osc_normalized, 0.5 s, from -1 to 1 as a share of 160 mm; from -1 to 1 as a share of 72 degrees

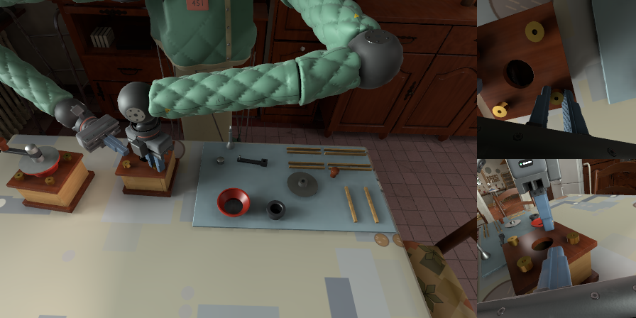R 464 -330 111, 73 66 -19, 67 -74 1, 0. L 541 -243 115, 0 0 -100, 73 68 0, 19. Base. Camera 1078 -175 716, -63 19 -75, 26 97 3

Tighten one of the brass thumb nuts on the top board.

[0.004, -0.001, 0.006, 0.000, 0.000, 0.000, 1.00, 0.002, -0.003, -0.001, 0.001, -0.006, -0.818, 0.85, 0.000, 0.000, 0.000]
